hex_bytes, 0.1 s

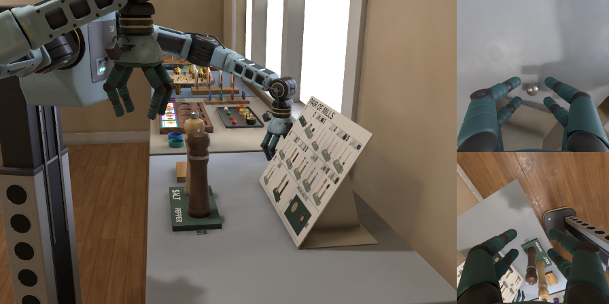R -160 200 874, 0 100 0, -95 0 32, 48, tips 18 -32 131, 19 32 131, -19 32 131, -19 -32 131. L 168 487 1459, 0 100 0, 85 0 52, 36, tips 18 26 131, 19 -26 131, -19 -26 131, -19 26 131. Base. Camera 542, 0 31 95, 100 -1 0

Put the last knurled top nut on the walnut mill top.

80080080080080080091E800800800800800800800800800800800800809803854800800800AE6800800800800800800800800800800800800800800800
